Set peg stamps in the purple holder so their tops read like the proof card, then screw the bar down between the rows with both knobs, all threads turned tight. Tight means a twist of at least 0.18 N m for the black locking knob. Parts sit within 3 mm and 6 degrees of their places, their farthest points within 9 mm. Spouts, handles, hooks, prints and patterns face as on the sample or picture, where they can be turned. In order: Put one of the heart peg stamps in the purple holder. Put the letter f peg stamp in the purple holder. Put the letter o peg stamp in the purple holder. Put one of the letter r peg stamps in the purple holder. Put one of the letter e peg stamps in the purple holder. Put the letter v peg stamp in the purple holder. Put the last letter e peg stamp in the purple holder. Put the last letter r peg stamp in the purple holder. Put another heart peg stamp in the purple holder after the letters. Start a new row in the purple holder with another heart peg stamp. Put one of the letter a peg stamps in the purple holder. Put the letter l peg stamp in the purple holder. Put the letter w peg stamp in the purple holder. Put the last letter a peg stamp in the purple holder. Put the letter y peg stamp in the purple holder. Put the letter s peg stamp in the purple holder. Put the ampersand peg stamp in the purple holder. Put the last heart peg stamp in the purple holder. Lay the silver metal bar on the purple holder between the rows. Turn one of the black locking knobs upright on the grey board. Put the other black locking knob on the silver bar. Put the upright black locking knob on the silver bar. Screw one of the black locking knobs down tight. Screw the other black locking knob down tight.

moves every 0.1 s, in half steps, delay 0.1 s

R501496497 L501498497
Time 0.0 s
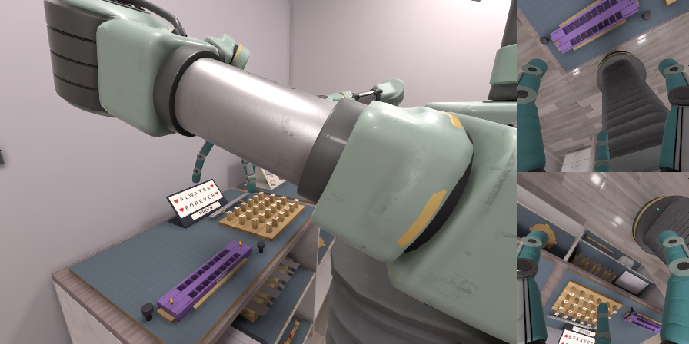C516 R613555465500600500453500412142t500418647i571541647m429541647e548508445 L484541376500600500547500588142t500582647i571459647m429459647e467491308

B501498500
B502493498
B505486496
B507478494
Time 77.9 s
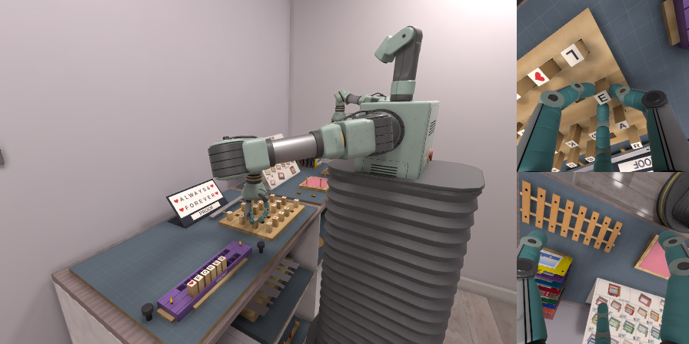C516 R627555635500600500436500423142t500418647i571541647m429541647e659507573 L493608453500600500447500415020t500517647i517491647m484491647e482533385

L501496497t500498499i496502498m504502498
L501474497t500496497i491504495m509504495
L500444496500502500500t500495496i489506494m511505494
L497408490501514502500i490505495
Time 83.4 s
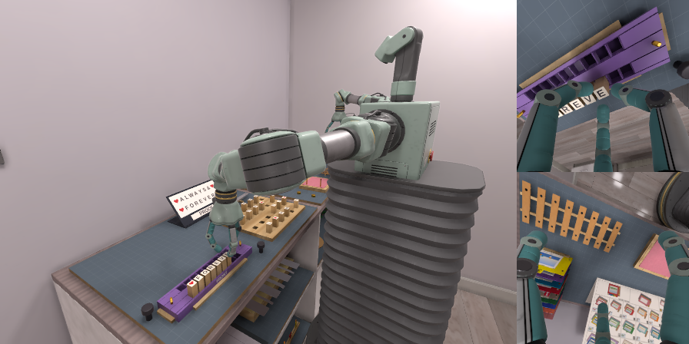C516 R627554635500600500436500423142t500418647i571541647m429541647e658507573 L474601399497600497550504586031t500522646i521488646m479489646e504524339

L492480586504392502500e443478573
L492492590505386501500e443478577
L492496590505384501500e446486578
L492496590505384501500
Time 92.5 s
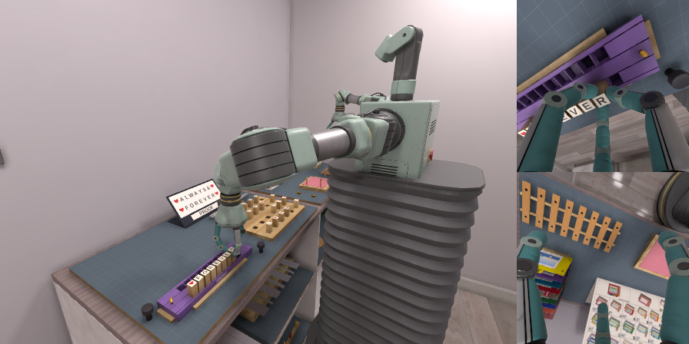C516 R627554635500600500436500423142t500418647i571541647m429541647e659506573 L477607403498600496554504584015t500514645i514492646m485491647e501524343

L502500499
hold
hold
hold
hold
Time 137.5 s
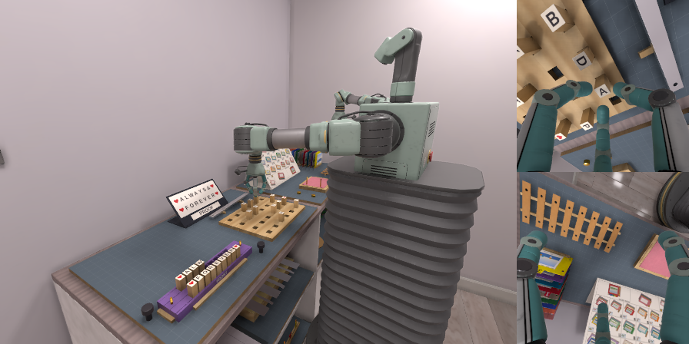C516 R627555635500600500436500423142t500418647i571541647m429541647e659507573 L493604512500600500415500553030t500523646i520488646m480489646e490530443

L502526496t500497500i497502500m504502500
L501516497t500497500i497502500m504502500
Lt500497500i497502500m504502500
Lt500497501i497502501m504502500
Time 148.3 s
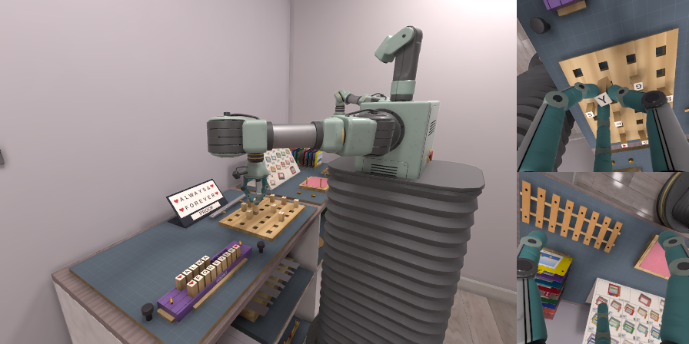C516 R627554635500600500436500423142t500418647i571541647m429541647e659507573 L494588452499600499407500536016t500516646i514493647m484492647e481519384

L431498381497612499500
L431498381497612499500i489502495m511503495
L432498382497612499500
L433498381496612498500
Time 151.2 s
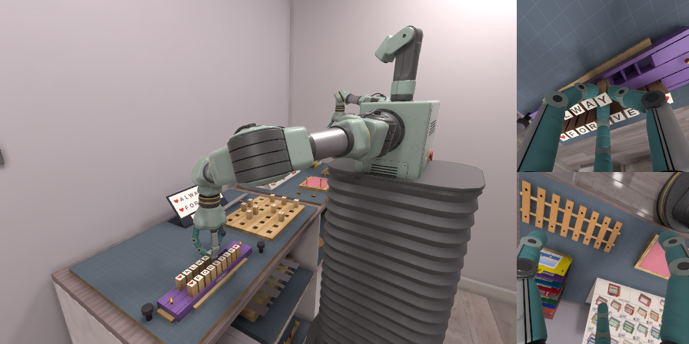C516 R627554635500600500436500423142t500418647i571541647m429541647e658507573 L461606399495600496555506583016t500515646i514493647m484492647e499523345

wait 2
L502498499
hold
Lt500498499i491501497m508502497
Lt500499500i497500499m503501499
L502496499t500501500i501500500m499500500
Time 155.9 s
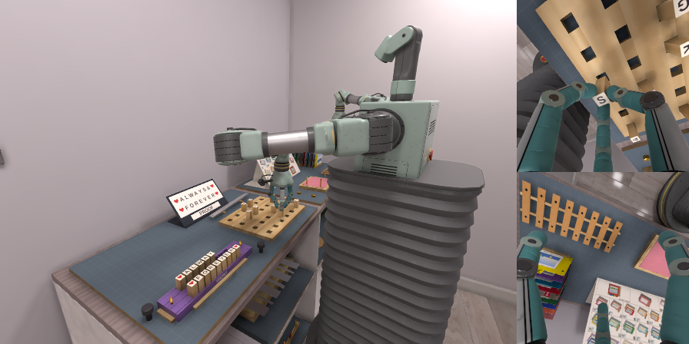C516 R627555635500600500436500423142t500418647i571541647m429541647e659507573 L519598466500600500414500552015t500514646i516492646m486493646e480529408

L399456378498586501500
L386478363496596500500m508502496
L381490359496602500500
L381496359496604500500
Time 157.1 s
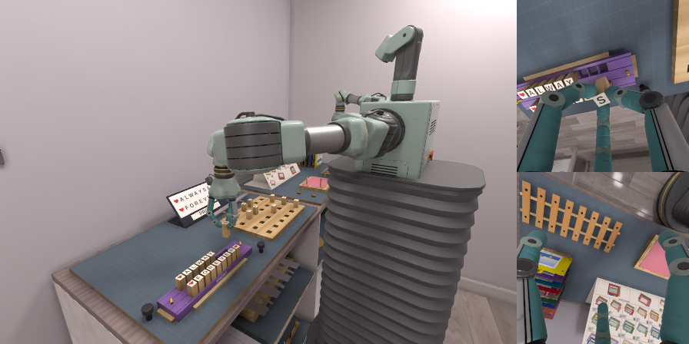C516 R627554635500600500436500423142t500418647i571541647m429541647e659507573 L470591410498600497537503593015t500514646i516492646m486493646e497519347

L483560475
hold
hold
hold
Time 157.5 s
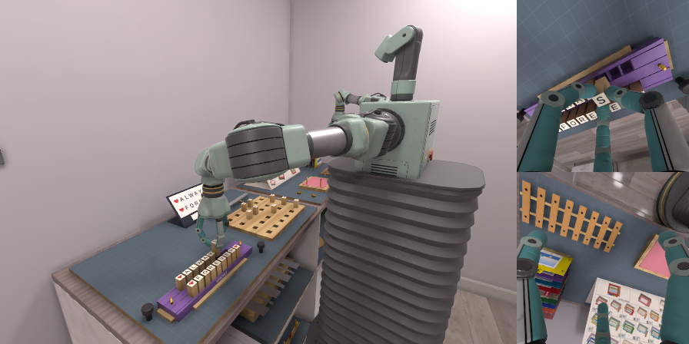C516 R626554635500600500436500423142t500418647i571541647m429541647e658507573 L465601404498600496552504585015t500513646i516491646m486492646e498522346

hold
hold
L502500499499502503500
L503502501
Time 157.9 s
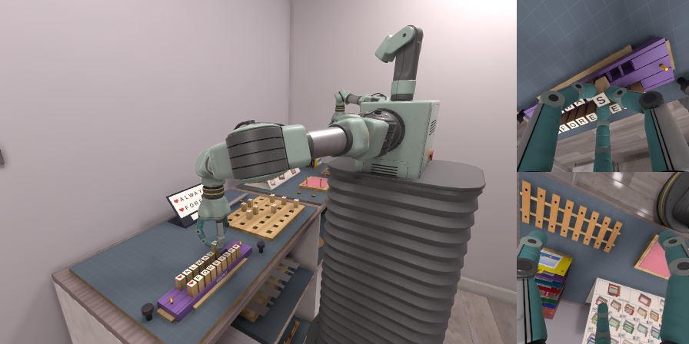C516 R627554635500600500436500423142t500418647i571541647m429541647e659507573 L465601404498600496553504585015t500513646i516491646m486492646e498522346

L503508501
L503512501
L502520499
L501526497
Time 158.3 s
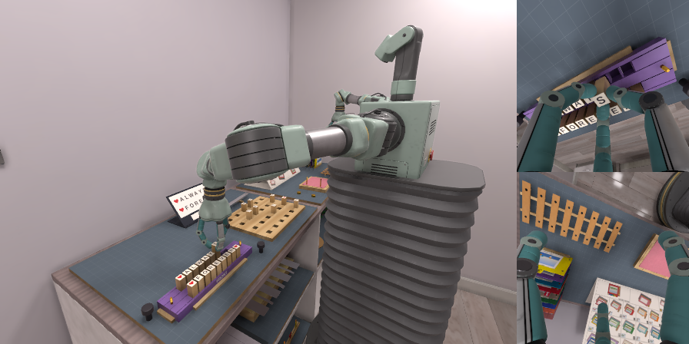C516 R627554635500600500436500423142t500418647i571541647m429541647e659507573 L465603404497600496553505584015t500513646i516491646m486492646e498522346

Re493500500 L501526497e491498512
L501524497
L500514500501500502500t500498499i490502496m509501497
hold
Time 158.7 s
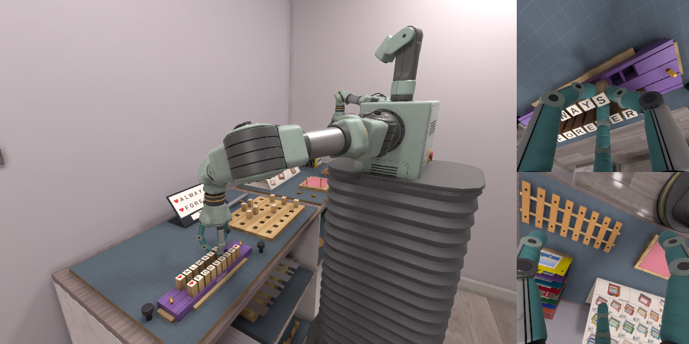C516 R627555635500600500436500423142t500418647i571541647m429541647e659507573 L465607404497600496553505584015t500513646i516491646m486492646e497522348

hold
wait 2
L501498497t500499499i495501498m505501498
L501496497t500501500i500501500m501500500
L501494497t500502500i501499500m499499500
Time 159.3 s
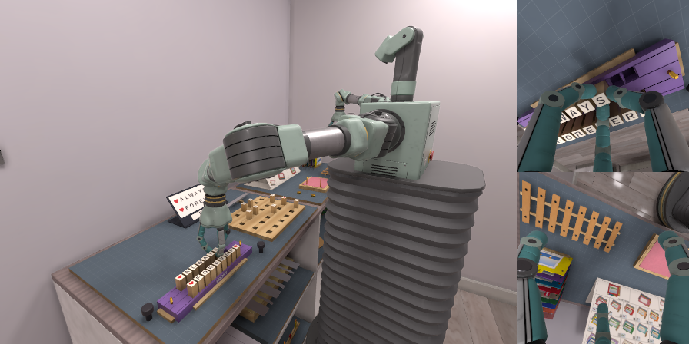C516 R627554635500600500436500423142t500418647i571541647m429541647e658507573 L465608404496600496553505585016t500513646i515490646m486492646e497522348

L502490499t500503500i502498500m498498500
L502470499t500504500i503498500m497498500
L507448505500494500500t500509501i507496500m493496500
L526438529501470502500t500509501
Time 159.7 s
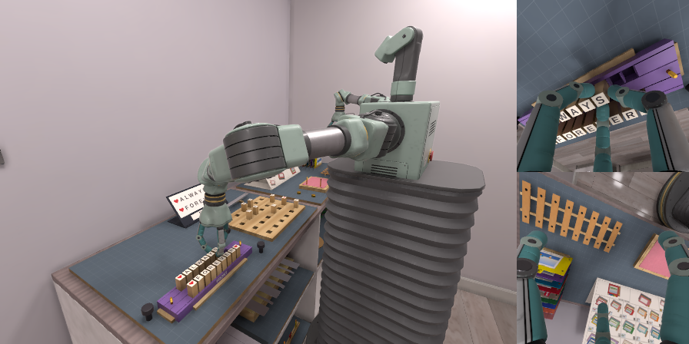C516 R627554635500600500436500423142t500418647i571541647m429541647e658507573 L465606404496600496553505585021t500517646i518489646m484491646e497522347

L550440559503440501500i503499500
L571460586504414502500
L583476602505400501500
L588490608505394501500t500501500
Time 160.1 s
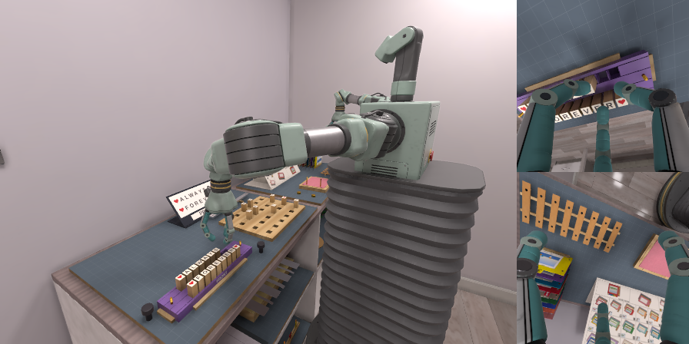C516 R627554635500600500436500424142t500418647i571541647m429541647e658507573 L470598411496600497533505594035t500525647i523487646m478487646e496520349

L590496612505390501500
L590498612505388501500e447498605
L592498611505388501500
L592498611505388501500
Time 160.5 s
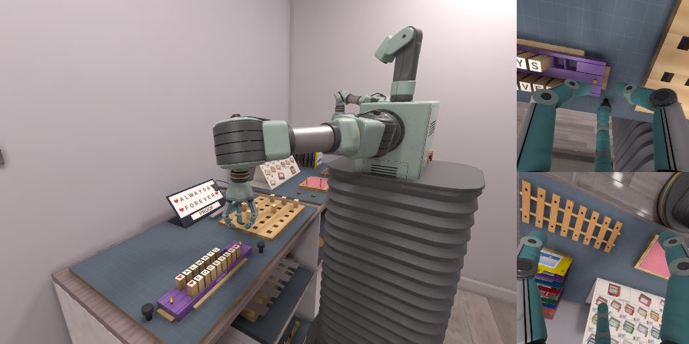C516 R627555635500600500436500423142t500418647i571541647m429541647e658507573 L483597427497600497479502598036t500526647i522487646m478487647e489520361

L592498611505388501500
L592498611505386501500
L589498610504386500500
L591498609504386500500
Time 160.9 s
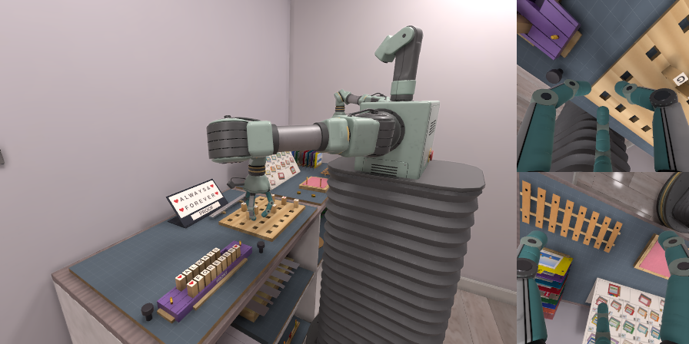C516 R627555635500600500436500424142t500418647i571541647m429541647e659507573 L497597444497600497429500571036t500526647i522487646m478487647e483522379

L589498610504388500500
L592500611504388500500
L592500611504388500500e506550645
L592500611504388500500e517550648
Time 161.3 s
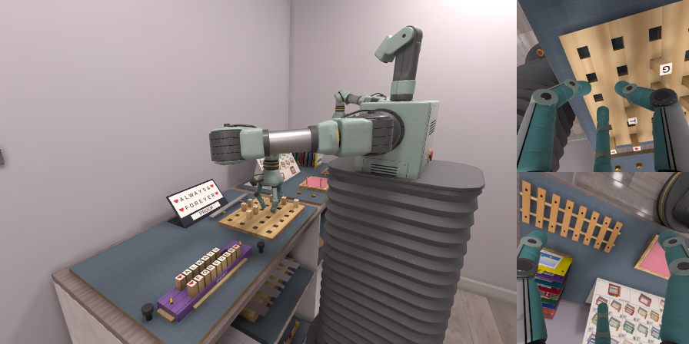C516 R627555635500600500436500423142t500418647i571541647m429541647e659507573 L510597461498600498402499520036t500526647i522487646m478487647e480528400

L589498610504388500500
L589498610504388500500
L589498610504388500500
L591500609503388498500
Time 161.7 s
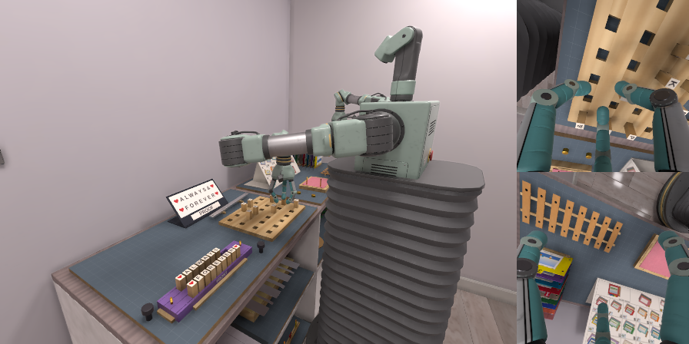C516 R627555635500600500436500424142t500418647i571541647m429541647e659507573 L523597478499600499407498464036t500526647i522487646m478487647e483535422

L588506604502392499500
L571524582502414499500
L549540557502440499500
L526538529502466499500
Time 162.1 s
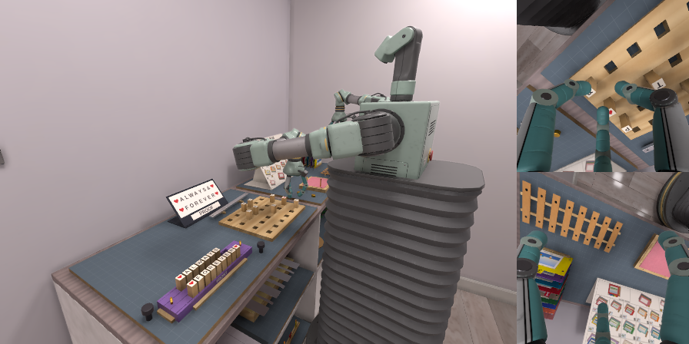C516 R627555635500600500436500423142t500418647i571541647m429541647e659507573 L537598494500600499440499420036t500526647i522487646m478487647e491544441

hold
hold
hold
hold
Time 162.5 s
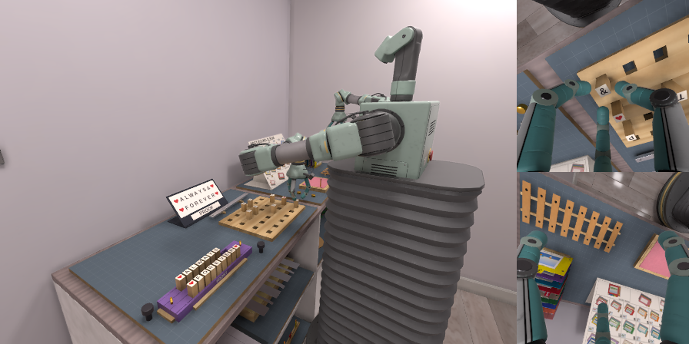C516 R627554635500600500436500423142t500418647i571541647m429541647e659507573 L540603498500600500452500412036t500526647i522487646m478487647e495549444

hold
L501512497t500495500i496502500m504502500
L499526498
L499532498501500502500t500495500m504502500
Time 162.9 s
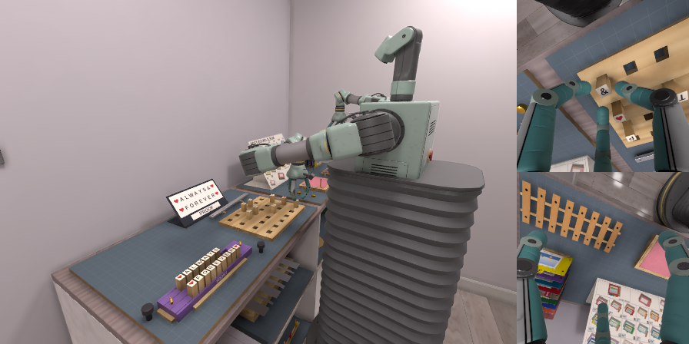C516 R627555635500600500436500423142t500418647i571541647m429541647e659507573 L540603498500600500452500412034t500525647i522487646m478487647e495549444

L499528498t500495500i496502500m504502500
Lt500495500i496502500m504502500
Lt500495500i496502500m504502500
Lt500495500i496502500m504503500
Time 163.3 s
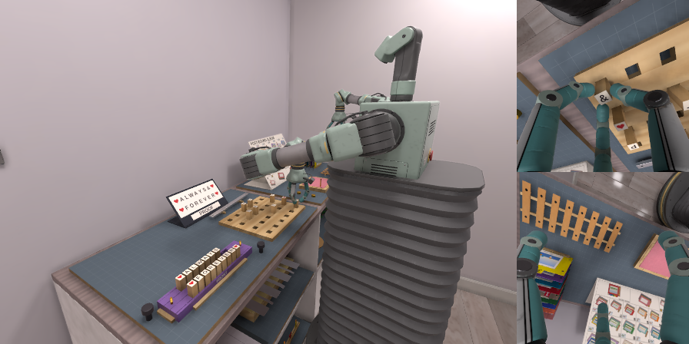C516 R627555635500600500436500423142t500418647i571541647m429541647e659507573 L540608498499600500452500412023t500519647i517490646m483490647e496552444

L501494497t500497500i498501500m502501500
L501474497t500497499i496502498m504503498
L500446496500502500500t500495497i492505495m509505495
L495410491500508500500i491505495
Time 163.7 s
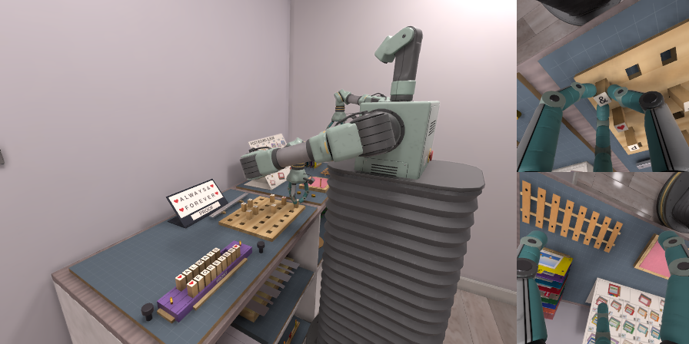C516 R627555635500600500436500423142t500418647i571541647m429541647e659507573 L540608498499600500452500412018t500515647i516491647m484491647e496552444

L488388479500518500500t500495497i492504496m509504496
L467396455500544500500m508503496
L445420426498572501500
L426452404498594501500
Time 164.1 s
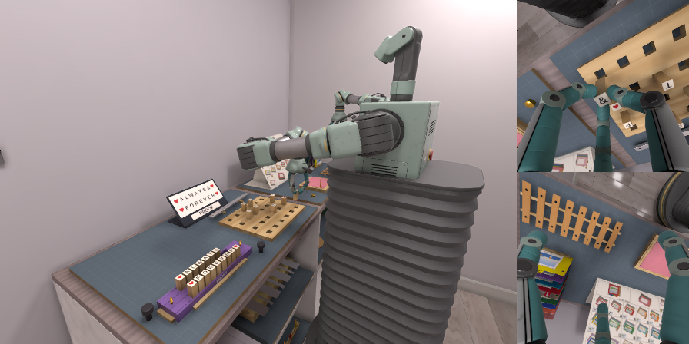C516 R627555636500600500436500423142t500418647i571541647m429541647e659507573 L538594497499600500446500416016t500515646i515492646m485492646e492542444

L417476393497606499500
L415490390497610499500
L417494389497610499500
L417496389496612500500
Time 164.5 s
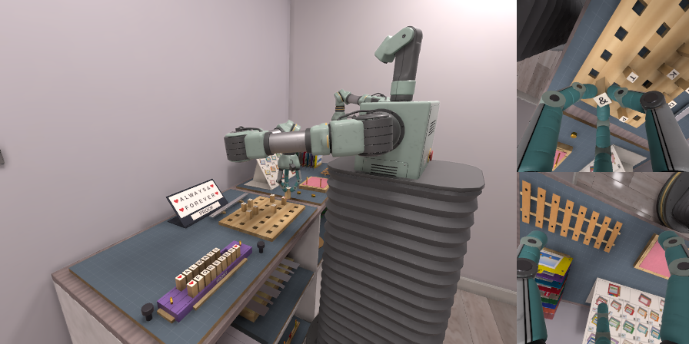C516 R627554635500600500436500423142t500418647i571541647m429541647e659507573 L526589482499600500412499453016t500515646i515492646m485492646e484532427

L417496389496612500500
L416498387496612500500
L414498388497612499500
L414498388497612499500
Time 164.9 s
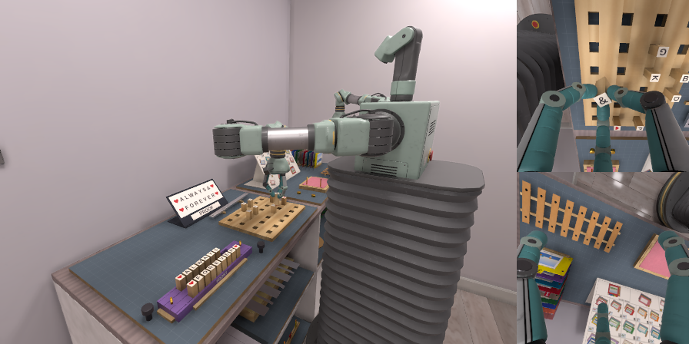C516 R627555635500600500436500423142t500418647i571541647m429541647e659507573 L514588466499600499400499508016t500515646i515492646m485492646e480525406

L415498390497612499500
L415498390497612499500i492503497m509502497
L415498390497612499500
L414498388496612498500
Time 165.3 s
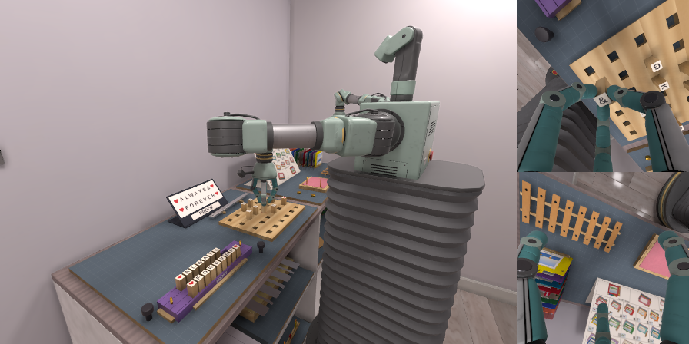C516 R627554635500600500436500423142t500418647i571541647m429541647e659507573 L501588450498600498421500561016t500515646i515492646m485492646e481519384

L414498388496614498500
L416498387495614499500
L415498390497614499500
L417498389497614499500
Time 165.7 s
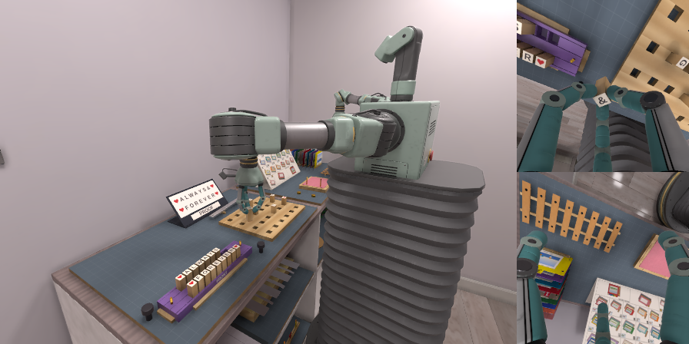C516 R627554635500600500436500423142t500418647i571541647m429541647e659507573 L487588434498600498467502594016t500514646i515491646m486491646e487517365

L416502392496612498500
L420524394495608499500
L428550403495598499500
L447570429497572499500
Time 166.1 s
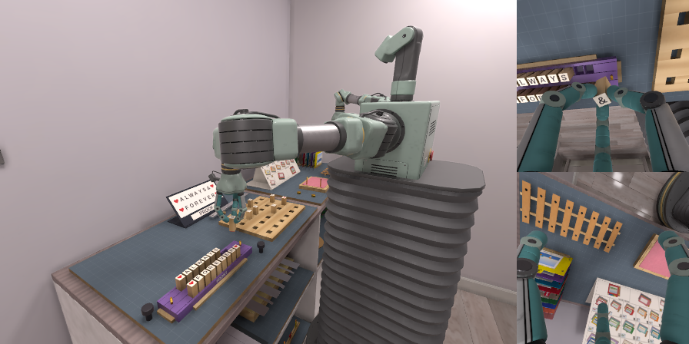C516 R627554635500600500436500423142t500418647i571541647m429541647e659507573 L475589418498600497523503597016t500514646i515491646m486491646e494518352

L469576455497544499500e503512498
L486556480t500497499i491503496m509503496
L496532493
hold
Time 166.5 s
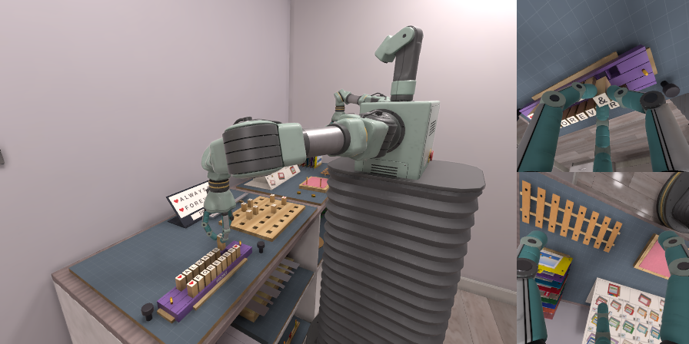C516 R627554635500600500436500423142t500418647i571541647m429541647e658507573 L468600409498600496552504585016t500514646i515491646m486491646e496520349

hold
L503500498
hold
hold
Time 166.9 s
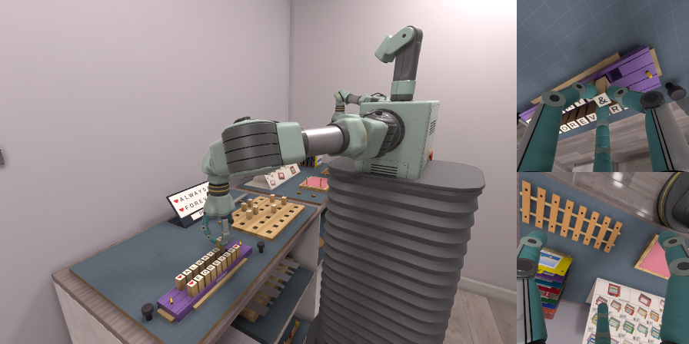C516 R627554635500600500436500423142t500418647i571541647m429541647e659507573 L468601409497600496553505585016t500515646i515491646m486491646e496520349

L501500497502498499500i490503496
L501502497
L500508496503496498500
L501514497502498499500
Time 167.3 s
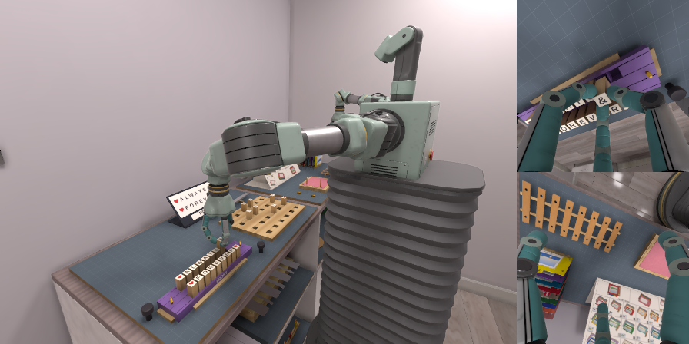C516 R627554635500600500436500423142t500418647i571541647m429541647e659507573 L468602409498600497552504585016t500515646i515491646m486491646e496521349

L501522497
L502526499
L502526499
L502522499
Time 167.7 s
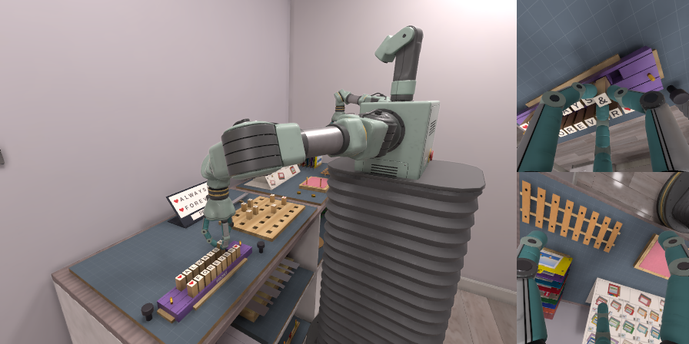C516 R627554635500600500436500423142t500418647i571541647m429541647e659507573 L468605408498600497552503586016t500515646i515491646m486491646e496521349

L501514497
hold
L501502497
hold
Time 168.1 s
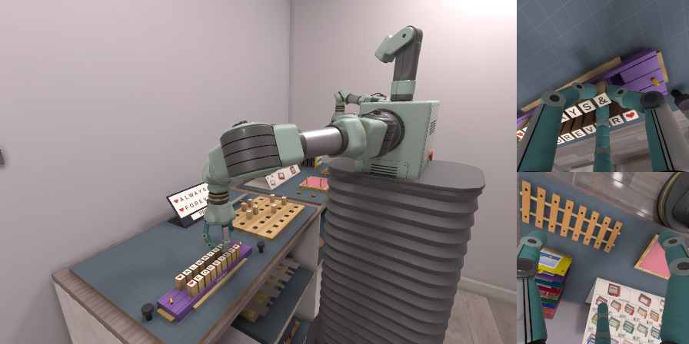C516 R627554635500600500436500423142t500418647i571541647m429541647e659507573 L468608409498600497552503586016t500515646i515491646m486491646e495522350

Lt500497499
Li491502496
Lt500498499i493502497m507502497
L502498499t500499500i498501499m502501499
L502496499t500501500i501500500m499500500
Lt500502500i502499500m498499500
L501490497t500504500i503498500m497498500
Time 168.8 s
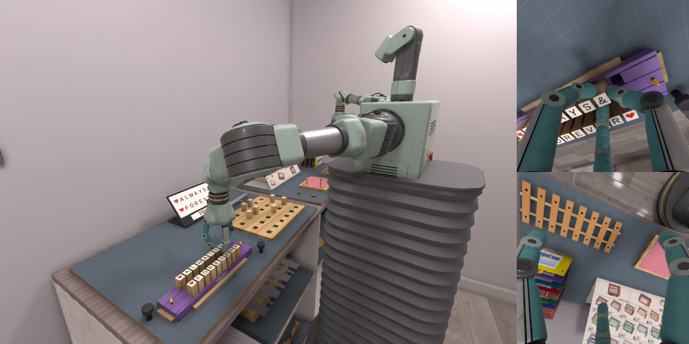C516 R627554635500600500436500423142t500418647i571541647m429541647e659507573 L468608409498600497552503586018t500515646i516491646m485491647e495522350

L502470499t500505500i503498500m496498500
L505448504500494500500t500509500i506496500m493496500
L520436530501472502500i504497500m495497500
L539440558503444501500i503498500
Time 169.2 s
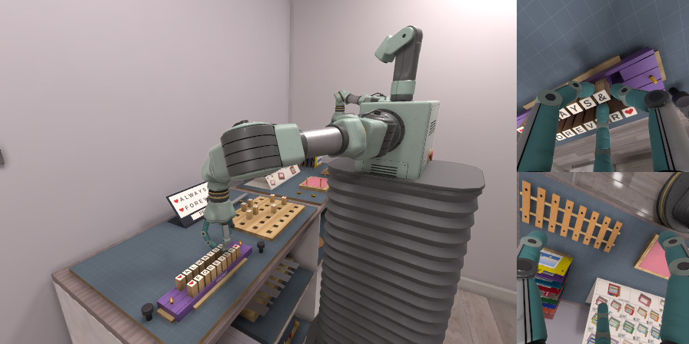C516 R627554635500600500436500423142t500418647i571541647m429541647e659507573 L468605409498600497551503586027t500521646i520489646m481489647e496521349

L556458588503418501500
L564476606503402501500
L570490612503396501500e450492589
L572496616503392501500
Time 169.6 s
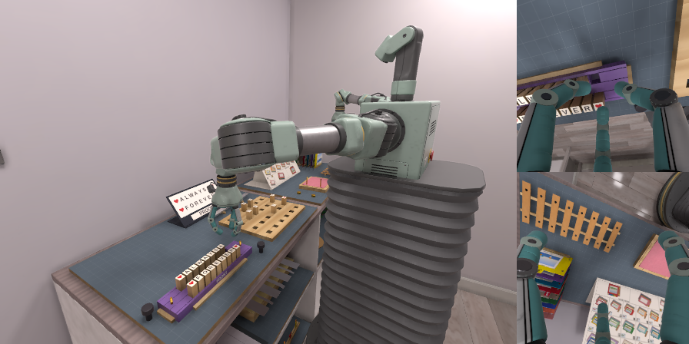C516 R627554635500600500436500424142t500418647i571541647m429541647e659507573 L474597419498600498520503598035t500526646i522487646m478487647e493520355

L572498616503392501500
L573498617503390501500
L572498616503390501500
L574498615503390501500
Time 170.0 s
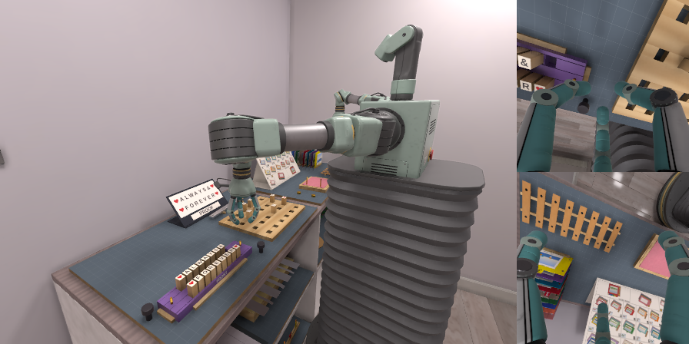C516 R627554635500600500436500424142t500418647i571541647m429541647e659506573 L485597437499600498466502594036t500526646i522487646m477487647e485520370

L572498616504390502500
L572498616504390502500e478528629
L572498616503390501500
L572498616503390501500
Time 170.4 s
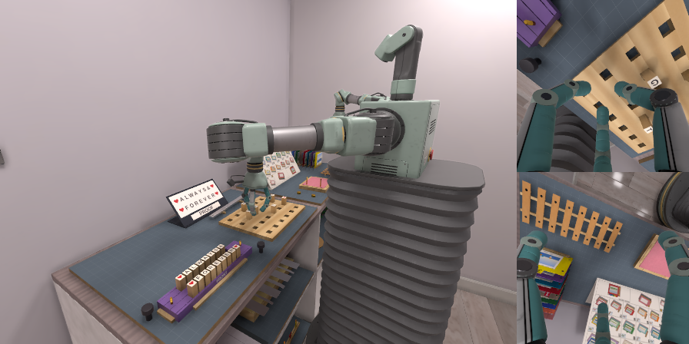C516 R627555635500600500436500423142t500418647i571541647m429541647e659507573 L495597454499600498421500561036t500526646i522487646m477487647e481524388

L572496616503390501500
L572498616503390501500
L572498616503390501500
L572498616503390501500
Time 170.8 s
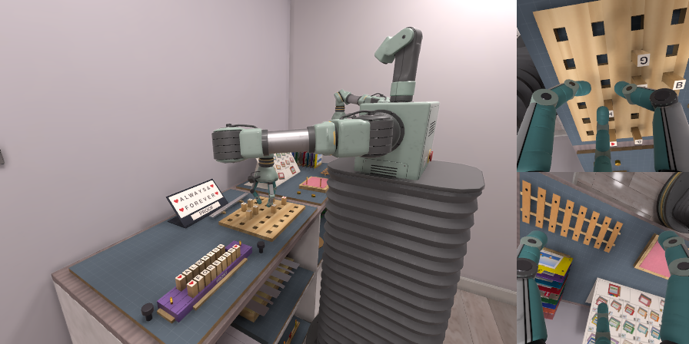C516 R627555635500600500436500423142t500418647i571541647m429541647e659507573 L506597472499600499400499509036t500526646i522487646m477487647e480529408

L572498616503390501500
L573498613503390501500
L573502613502392499500
L570506608503396498500
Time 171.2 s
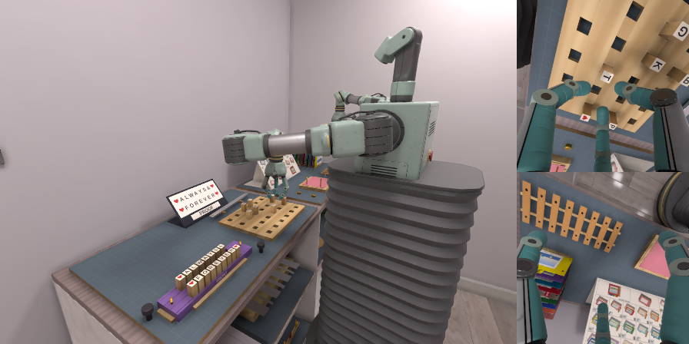C516 R627555635500600500436500423142t500418647i571541647m429541647e659507573 L516597490499600499411499455036t500526646i522487646m477487647e484535428

L555524586503418498500
L539540558503442501500
L520538530501468502500
L509526511
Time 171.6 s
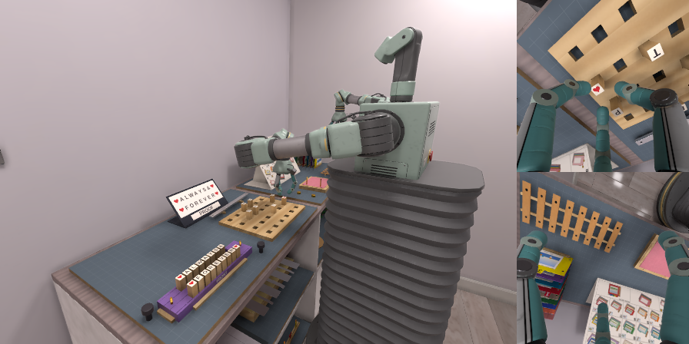C516 R627555636500600500436500423142t500418647i571541647m429541647e659507573 L526600505500600500441500419036t500526646i522487646m477487647e492542443

hold
L501502497502498499500
hold
hold
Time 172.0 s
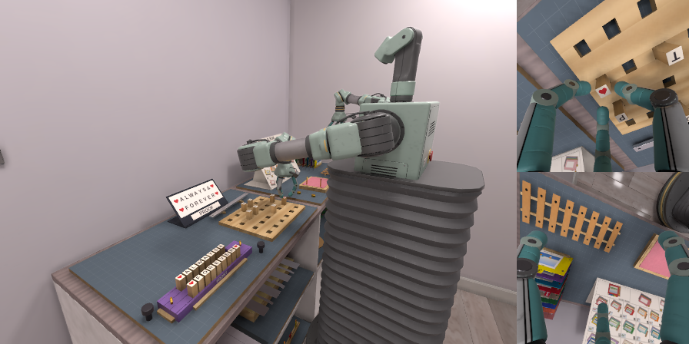C516 R627554635500600500436500423142t500418647i571541647m429541647e659507573 L527603506499600500447499415036t500526646i522487646m477487647e493545444

L499510498t500497500i497502500m504502500
L499522498t500496500i496503500m504503500
L497528499m504503500
L499526498t500496500i496502500m504503500
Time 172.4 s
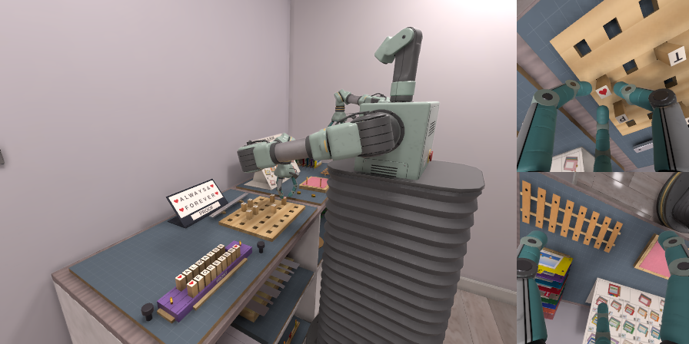C516 R627555635500600500436500423142t500418647i571541647m429541647e659507573 L527605506500600500447500415031t500523646i521488647m480488647e493546444

Lt500496500i496502500m505502500
Lt500496500i496502500m505502500
Lt500496500i496502500m505503500
L500496496t500496501i499500500m501500500
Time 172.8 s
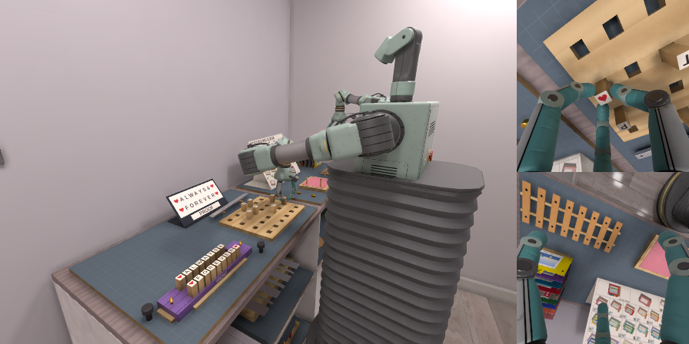C516 R627555635500600500436500423142t500418647i571541647m429541647e659507573 L526608507500600500447500415021t500519646i516491647m484491647e494548444

L500474496t500496501
L500448496500502500500t500499499i495503498m505503497
L497412490500506500500t500496497i491506495m510506495
L491390480500518500500i489506495m511507495
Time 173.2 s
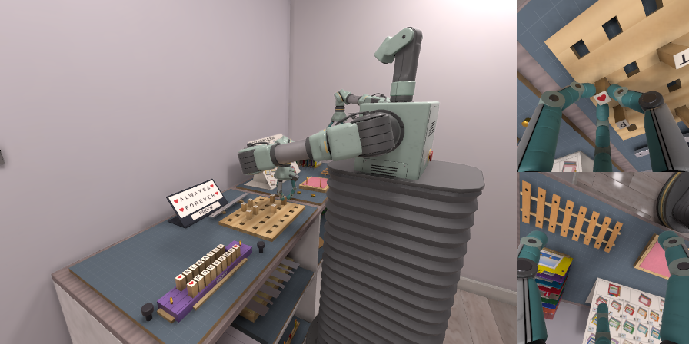C516 R627555635500600500436500423142t500418647i571541647m429541647e659507573 L526606506500600500447500415019t500516647i516490647m485491647e494547444

L475396452500542500500t500495497m510504495
L458418425500570500500i491503496m509503496
L444452400498592501500
L437474388498604501500
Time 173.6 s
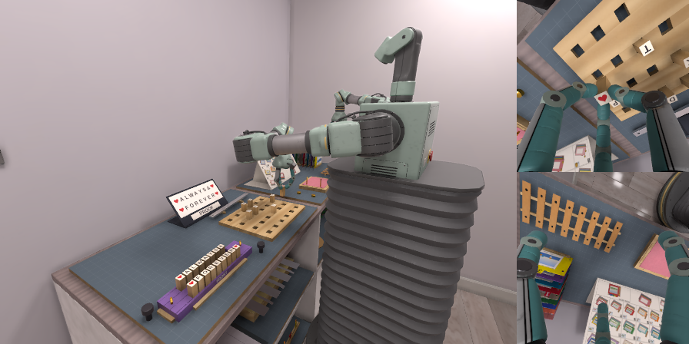C516 R627555636500600500436500423142t500418647i571541647m429541647e659507573 L524591502500600500434500425016t500516646i515492646m486493646e489536440

L434488386498608501500
L435494385497610499500
L435498385497610499500
L435498385497610499500
